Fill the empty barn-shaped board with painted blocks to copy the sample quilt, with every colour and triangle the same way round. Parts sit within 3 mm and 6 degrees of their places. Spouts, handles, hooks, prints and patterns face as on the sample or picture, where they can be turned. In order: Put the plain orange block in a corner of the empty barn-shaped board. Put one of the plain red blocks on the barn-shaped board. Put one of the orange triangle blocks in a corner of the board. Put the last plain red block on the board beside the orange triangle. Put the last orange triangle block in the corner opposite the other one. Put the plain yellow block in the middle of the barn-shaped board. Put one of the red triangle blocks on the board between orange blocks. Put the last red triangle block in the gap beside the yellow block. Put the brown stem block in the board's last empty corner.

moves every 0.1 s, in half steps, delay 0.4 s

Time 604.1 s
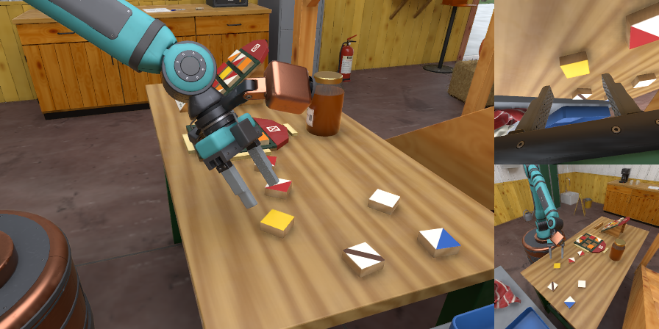C529 R504585381552579468552500586067

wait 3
R499496503
hold
hold
R498498501
hold
hold
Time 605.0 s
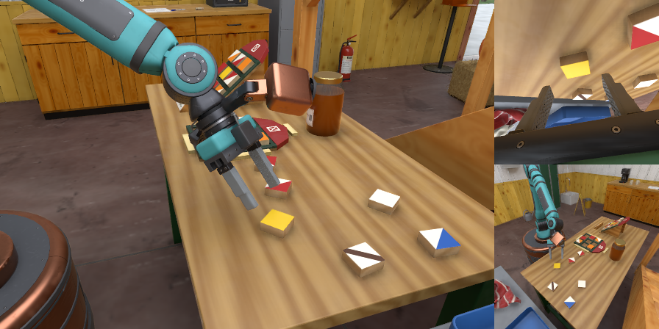C529 R504585381552579468552500585067

R507512495
R517528488
R527544482
R533552480
R527546482
R521536487
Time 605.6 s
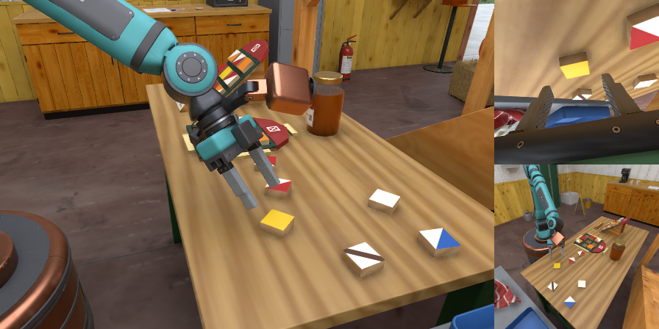C529 R505586381552579468552500585067

R511520491
R507510495
hold
hold
